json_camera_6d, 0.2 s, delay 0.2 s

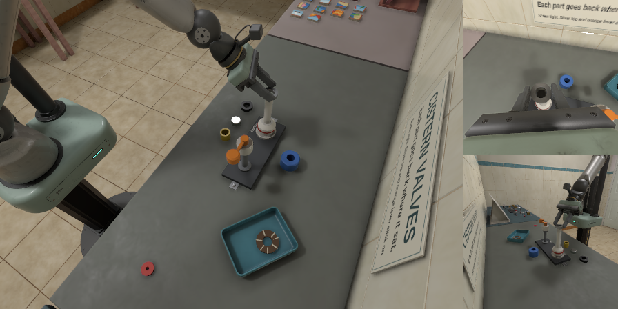R 101 -170 655, 73 47 50, -16 83 -54, 42. Camera 646, -4 -55 -83
{"arm": {"position": [0.101, -0.170, 0.655], "rotation": [0.664, -0.313, -0.679, -0.159, 0.828, -0.538], "gripper": 0.042}}

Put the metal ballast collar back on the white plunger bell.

{"arm": {"position": [0.102, -0.152, 0.682], "rotation": [0.664, -0.313, -0.679, -0.160, 0.828, -0.537], "gripper": 0.032}}
